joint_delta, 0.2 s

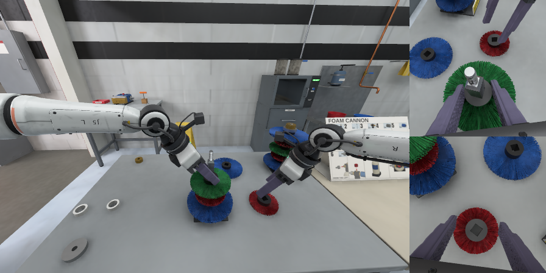R joints 114 46 -119 95 -69 54 -10, 556 -181 84, 25 32 -91, 79 -62 0, 78. L joints 119 35 -113 103 -70 45 2, 518 22 155, 29 -49 -82, -87 -50 0, 49. Torso joints 227. Base. Camera 162 9 468, 90 8 -43, 9 -100 0

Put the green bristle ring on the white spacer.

R500500500500499499500500 L491499491506484486507490 B500500500
